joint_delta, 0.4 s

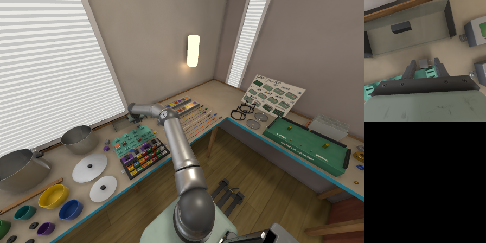R joints 28 78 55 54 -74 49 37, 819 -103 61, 42 -9 -90, -21 -98 0, 48. Torso joints 536. Base. Camera -4 97 773, 56 -47 -68, -65 -76 0

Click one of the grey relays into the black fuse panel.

R492522484489495479504500
